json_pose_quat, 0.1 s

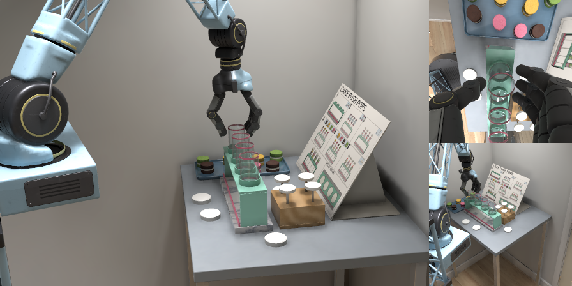R 650 251 195, 4 -2 -100, 96 -27 5, 56, tips 0 -40 176, 30 37 178, 0 40 179, -30 36 178. Base. Camera -34 -1367 761, 34 88 -33, 93 -37 -4
{"arm": {"position": [0.650, 0.251, 0.195], "rotation": [0.023, 0.798, 0.602, 0.011], "gripper": 0.056, "thumb": [0.000, -0.040, 0.176], "index": [0.030, 0.037, 0.178], "middle": [0.000, 0.040, 0.179], "ring": [-0.030, 0.036, 0.178]}, "base": [0.000, 0.000, 0.000]}

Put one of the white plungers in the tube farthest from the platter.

{"arm": {"gripper": 0.057, "thumb": [0.000, -0.041, 0.176], "index": [0.030, 0.039, 0.178], "middle": [0.000, 0.038, 0.178], "ring": [-0.030, 0.038, 0.178]}}
